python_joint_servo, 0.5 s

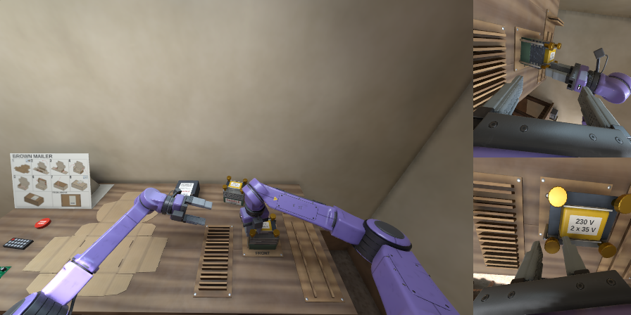R joints 67 39 107 101 34 117 13, 494 -137 972, 0 0 -100, 11 -99 0, 35. L joints 53 33 126 75 100 85 -13, 552 40 1037, -16 -93 -34, -6 -34 94, 94. Torso joints 831. Base. Camera 138 -14 1566, 82 -13 -56, -16 -99 0
right.servo_j([1.172, 0.683, 1.864, 1.765, 0.594, 2.042, 0.231])
right.gripper.move(0.035)
left.servo_j([0.922, 0.576, 2.196, 1.307, 1.746, 1.478, -0.235])
left.gripper.move(0.094)
torso.move(0.831)
base.move(0.000, 0.000, 0.000)

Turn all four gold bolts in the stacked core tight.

right.servo_j([1.245, 0.557, 1.860, 1.434, 0.616, 2.014, 0.049])
left.servo_j([0.922, 0.578, 2.198, 1.313, 1.746, 1.476, -0.230])
torso.move(0.830)
